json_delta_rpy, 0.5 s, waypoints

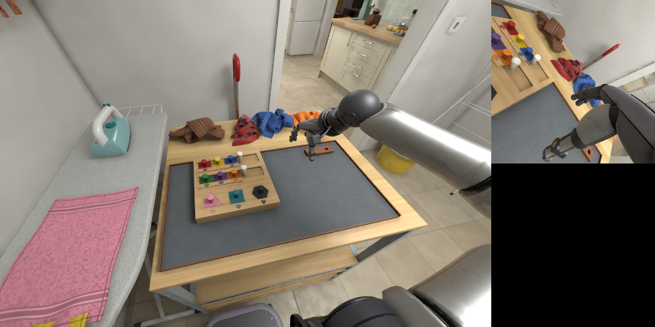R 482 -268 1046, 0 0 -100, 98 18 0, 80, tips 12 -7 104, 20 85 105, 5 86 106, -8 34 55. Base. Head -12 47. Camera 128 -19 1401, 67 -15 -73, -21 -98 0

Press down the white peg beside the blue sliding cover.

{"done": true}
